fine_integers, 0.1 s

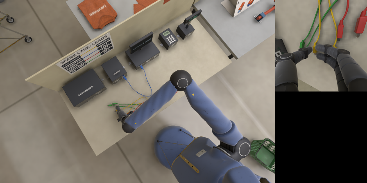R 761 174 28, 42 2 -91, -88 27 -40, 12, tips 0 -40 177, 15 -8 164, -15 -4 167. Base. Camera 633 99 1339, 12 -12 -99, -69 -72 1
76127,17419,2847,-16724,22061,-3462,1164,0,-4002,17675,1517,-776,16429,-1517,-401,16725,0,0,0

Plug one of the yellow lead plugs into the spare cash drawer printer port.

76353,17766,2723,-16725,22048,-3461,1179,0,-3959,17677,1517,-766,16434,-1517,-435,16751,5,-1,-2
